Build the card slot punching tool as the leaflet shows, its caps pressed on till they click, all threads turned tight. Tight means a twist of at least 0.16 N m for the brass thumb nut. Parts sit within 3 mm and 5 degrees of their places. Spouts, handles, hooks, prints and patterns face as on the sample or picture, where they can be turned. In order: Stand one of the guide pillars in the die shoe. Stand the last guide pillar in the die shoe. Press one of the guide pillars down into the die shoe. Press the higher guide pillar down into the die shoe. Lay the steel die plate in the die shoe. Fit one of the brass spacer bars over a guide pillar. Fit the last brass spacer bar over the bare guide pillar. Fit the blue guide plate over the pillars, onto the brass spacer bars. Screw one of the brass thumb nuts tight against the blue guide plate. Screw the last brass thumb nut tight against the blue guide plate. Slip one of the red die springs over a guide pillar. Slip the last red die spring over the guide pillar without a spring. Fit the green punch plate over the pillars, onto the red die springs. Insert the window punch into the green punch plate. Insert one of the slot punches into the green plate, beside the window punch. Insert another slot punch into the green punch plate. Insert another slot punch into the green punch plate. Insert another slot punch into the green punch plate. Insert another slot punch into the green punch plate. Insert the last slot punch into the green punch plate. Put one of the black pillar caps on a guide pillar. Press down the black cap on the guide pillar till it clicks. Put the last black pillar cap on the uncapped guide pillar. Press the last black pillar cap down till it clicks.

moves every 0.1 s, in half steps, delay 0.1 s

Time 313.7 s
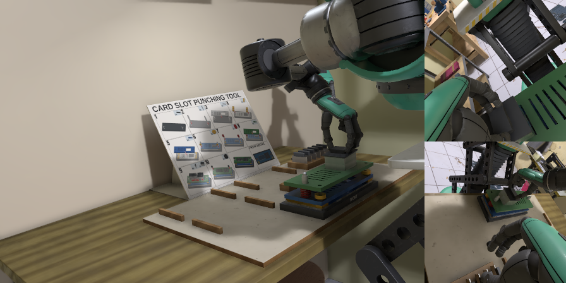C511 R595542594500600500489500401029t515525624i524569625m506569625r490541566l479539560e634490548 L580560512500600499431500572035t516478624i524428625m506428625r490458556l478458551e527503461

L502480501
L501476498
L501476498
hold
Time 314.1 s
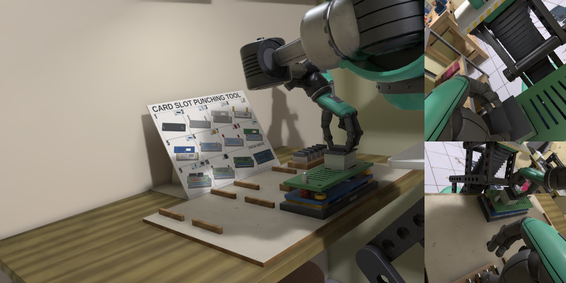C511 R595542594500600500489500401029t515525624i524569625m506569625r490541566l479539560e634490548 L580558512499600499431500572035t516478624i524428625m506428625r490458556l478458551e527502461

L501486498
hold
hold
hold
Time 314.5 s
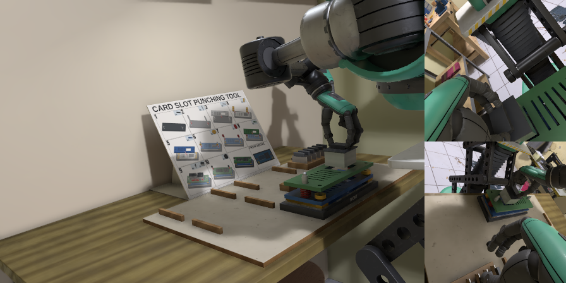C511 R595542594500600500489500401029t515525624i524569625m506569625r490541566l479539560e634490548 L580557512499600499431500572035t515478624i524428625m506428625r490458556l478458551e527502461

hold
L500490497
hold
L500488497
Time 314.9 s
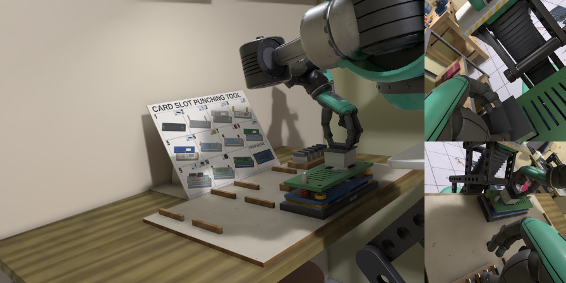C511 R595542594500600500489500401029t515525624i524569625m506569625r490541566l479539560e634490548 L580557512499600499431500572035t515478624i524428625m506428625r490458556l478458551e527502461

hold
hold
hold
L501492498499500502500
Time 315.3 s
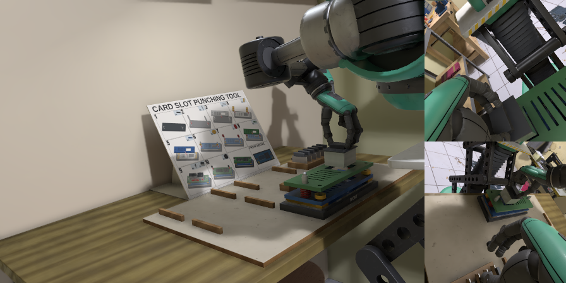C511 R595542594500600500489500401029t515525624i524569625m506569625r490541566l479539560e634490548 L580557512499600499431500572035t515478624i524428625m506428625r490458556l478458551e527502461

L503492500496500505500
L503494500496502505500
L503498500
L501502498
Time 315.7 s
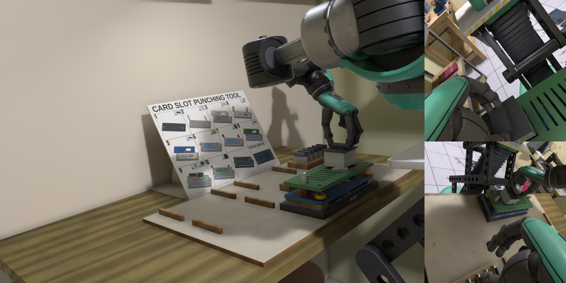C511 R595542594500600500489500401029t515525624i524569625m506569625r490541566l479539560e634490548 L580557512497600497432500573035t515478624i524428625m506428625r490458556l478458551e529502462

L500502497
L500500497
L501502498
L501502498t503459483m500520492r500499500
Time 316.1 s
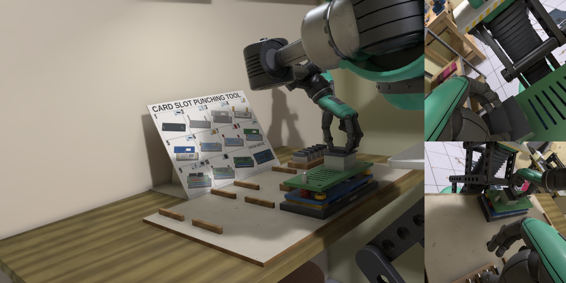C511 R595542594500600500489500401029t515525624i524569625m506569625r490541566l479539560e634490548 L580560512497600497432500573035t515478624i524428625m506428625r490458556l478458551e529503462

L501502498
L498500499
L498502499
L500502497
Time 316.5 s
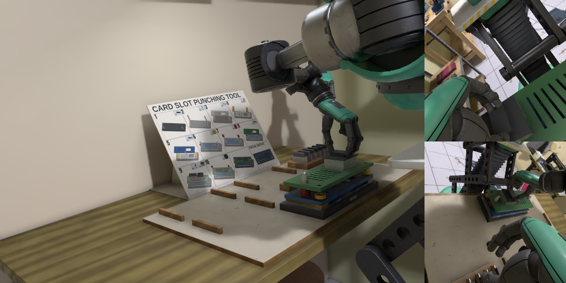C511 R595542594500600500489500401029t515525624i524569625m506569625r490541566l479539560e634490548 L580562512497600497432500573035t514478624i524428625m507428625r490457556l478458551e530504462

L500502497
L501502498
L500502500
L501502498
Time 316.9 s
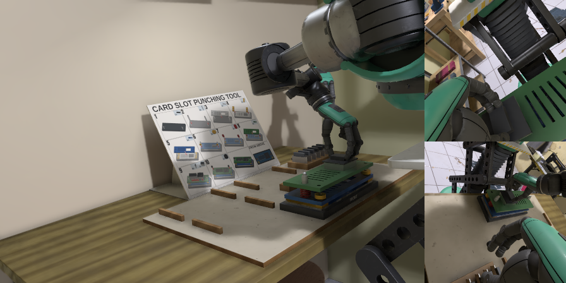C511 R595542594500600500489500401029t515525624i524569625m506569625r490541566l479539560e634490548 L579565512497600497431500573035t514478624i524428625m507428625r490457556l478458551e530506461

L501502498
L501502498
L501502498
L501502498
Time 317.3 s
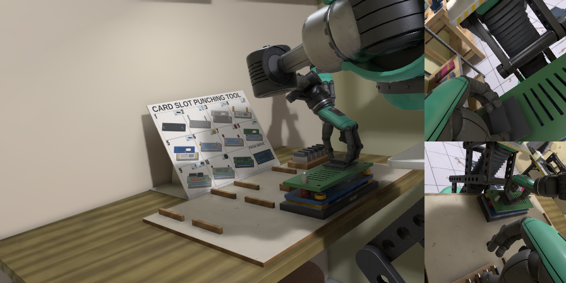C511 R595542594500600500489500401029t515525624i524569625m506569625r490541566l479539560e634490548 L580568512497600497431500573035t514478624i524428625m507428625r490457556l478458551e531507461

L498504499
L498504499t505459483
L501490498
hold
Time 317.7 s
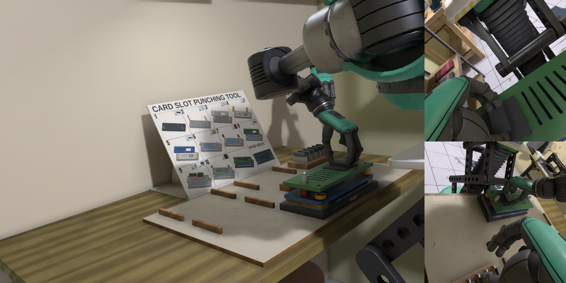C511 R595542593500600500489500401029t515525624i524569625m506569625r490541566l479539560e634490548 L579569512497600497431500573035t515478624i524428625m507428625r490457556l478458551e531507461

hold
hold
hold
hold
Lt505460484i497519494
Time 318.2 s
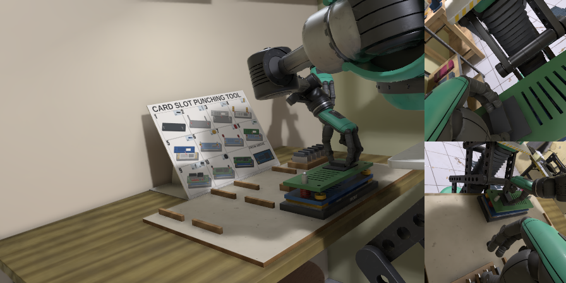C511 R595542594500600500489500401029t515525624i524569625m506569625r490541566l479539560e634490548 L579569512497600497431500573035t515478624i524428625m507428625r490457556l478458551e531508461

L498500499t502480495i499509498m499510497
Lt500501500i501500500m500500501
L501498498500500500500i500499500m500499500
Lt500501500i500498500m500498500
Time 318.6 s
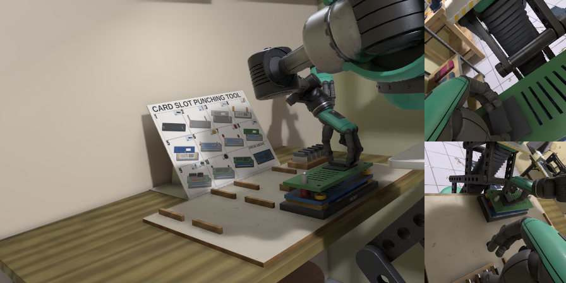C511 R595542593500600500489500401029t515525624i524569625m506569625r490541566l479539560e634490548 L579569512497600497432500573038t515480625i525427625m507427626r490457556l478458551e531508461

Lt500501499i500498500m500498499
Lt500502500i500497500m500497500
Lt500507500i500495500m500494500r500500503l500501501
Lt500504500i499497500m500497500r500500504l501502505
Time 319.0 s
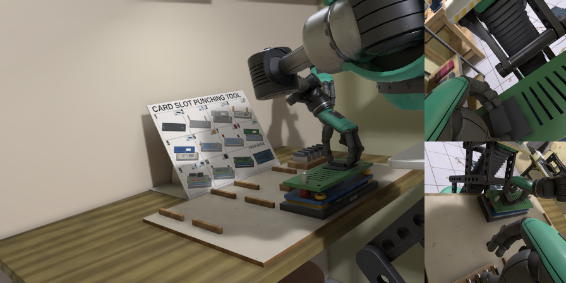C511 R595542593500600500489500401029t515525624i524569625m506569625r490541566l479539560e634490548 L580569512497600497432500573044t515482624i524424625m507424626r490457556l478458551e531508461

L498500499t500502500i499499500m500499500r500501504l500502504
Lt500499500r500503506l501501506
L500494500
L500486500t500499500l500500504
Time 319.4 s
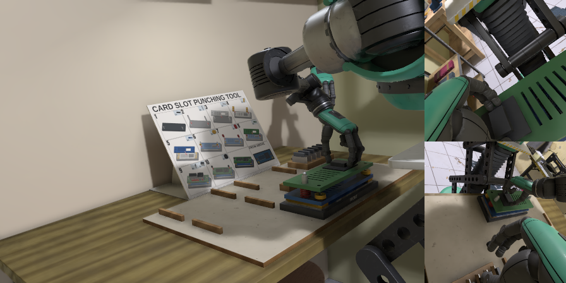C511 R595542593500600500489500401029t515525624i524569625m506569625r490541566l479539560e634490548 L579569512497600497432500573049t515485624i524422625m507421626r490459563l479461557e531508461

L500482500r500500502l500500502
L500484500
L500488500
Lr500500501
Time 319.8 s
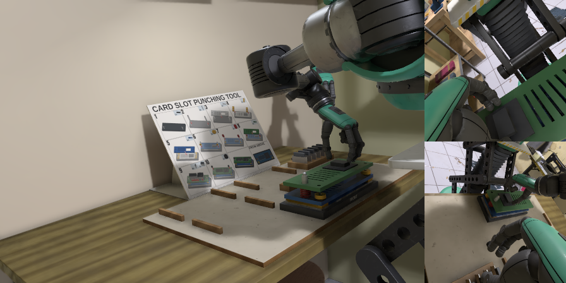C511 R595542593500600500489500401029t515525624i524569625m506569625r490541566l479539560e634490548 L580566512497600497432500573048t515485624i523422625m507422626r490460565l479461559e530506461

hold
hold
B498500500
B489503500
B475506501
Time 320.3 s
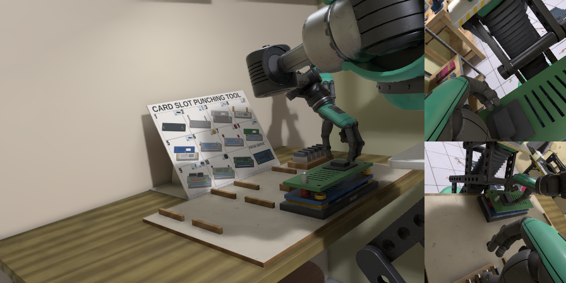C511 R595542593500600500489500401029t515525624i524569625m506569625r490541566l479539560e635490548 L580566512497600497432500573048t515485624i523422625m507422626r490460566l479461559e531506461

B463509501
B462509501
B471507501
hold
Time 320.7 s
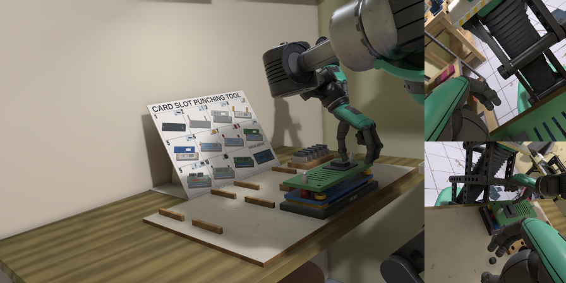C511 R604540577499600501490501401029t515525624i524569625m506569625r490541566l479539560e642490534 L589565496497600498431499573048t515485624i523422625m507422626r490460566l479461559e539506447

hold
hold
hold
hold
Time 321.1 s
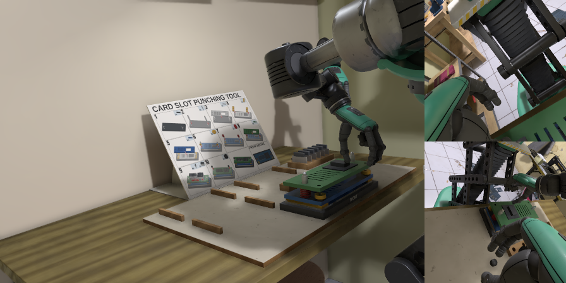C511 R602543581500600500490500401029t515525624i524569625m506569625r490541566l479539560e643490534 L587566499498600497431501573048t515485624i523422625m507422626r490460566l479461559e539506447

hold
hold
hold
hold
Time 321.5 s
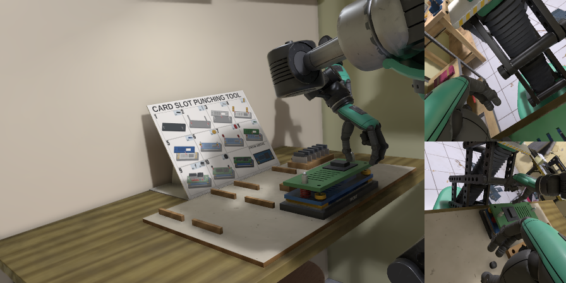C511 R603541578500600501490500401029t515525624i524569625m506569625r490541566l479539560e643490534 L588565497497600498431500573048t515485624i523422625m507422626r490460566l479461559e539506447

hold
hold
Rt500498500i500503501m500499499
Rt500490502i499512503m499489492
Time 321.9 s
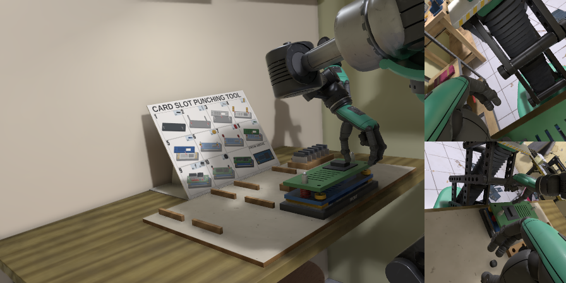C511 R603542579500600500490500401030t515525624i524569625m506569625r490541566l479539560e642490534 L588565498497600497431500573048t515485624i523422625m507422626r490460566l479461559e539506447

Rt499477502i496525502m499476475
Rt500469499i494529498m500478461
Rt500474496i494523495m501489463
Ri495512496m501497478
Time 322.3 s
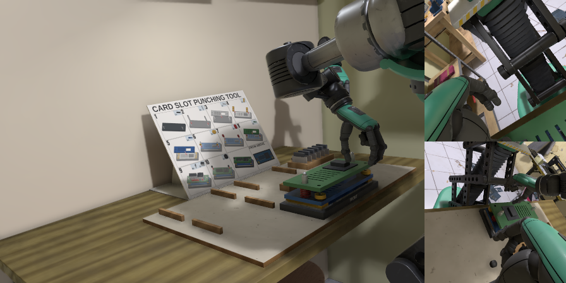C511 R603542579500600500490500401058t515498626i519597627m505544591r490541566l479539560e642490534 L588566498497600497431500573048t515485624i523422625m507422626r490460566l479461559e539506447

Rm501498492
Rm500499495
hold
hold
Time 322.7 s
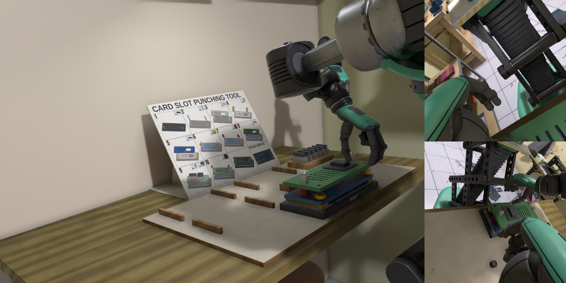C511 R603542579500600500490500401071t515488623i515605624m506543576r490541566l479539560e642490534 L588565498497600497431500573048t515485624i523422625m507422626r490460566l479461559e539506447

R497504500500506500500
R494508501500512500500
R490516500500520500500
R484522501497526500500
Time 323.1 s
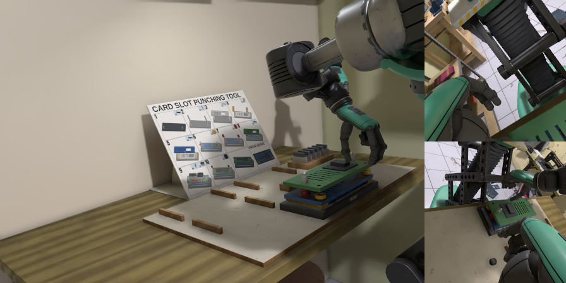C511 R602543579500600500484500401071t515488623i515605624m506543574r490541566l479539560e642491534 L588565498497600497431500573048t515485624i523422625m507422626r490460566l479461559e539506447

R483524502497530500500
R482526504499534502500
R482528504499534502500
R482528501499534502500
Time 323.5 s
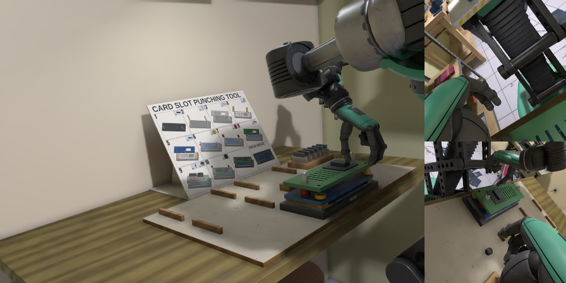C511 R598549580500600498462498408071t515488623i515605624m506543574r490541566l479539560e643494534 L588565498497600497431500573048t515485624i523422625m507422626r490460566l479461559e539506447

R482526501499534502500
R483526502499534502500
R483526502499532502500
R486522502499530502500
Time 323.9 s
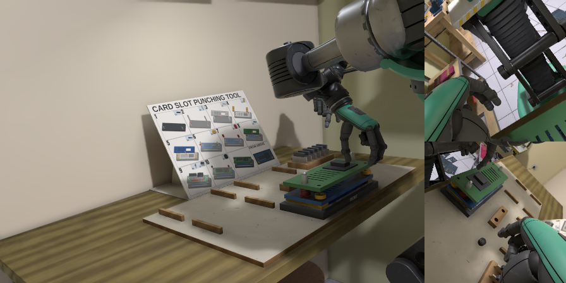C511 R594555580499600497438497422071t515488623i515605624m506543574r490541566l479539560e648498534 L588565498497600497431500573048t515485624i523422625m507422626r490460566l479461559e539506447

R489516502499522502500
R493510502499514502500
R496506499
hold
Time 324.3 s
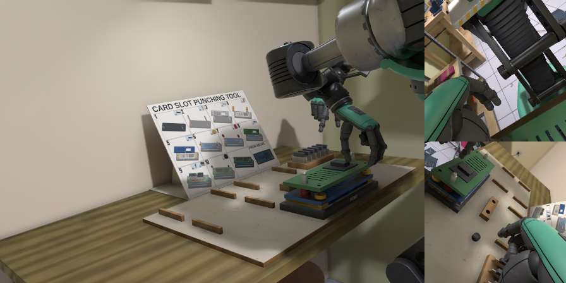C511 R592558581498600496429496430071t515488623i515605624m506543574r490541566l479539560e651499533 L588565498497600497431500573048t515485624i523422625m507422626r490460566l479461559e539506447

hold
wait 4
R501498498
hold
hold
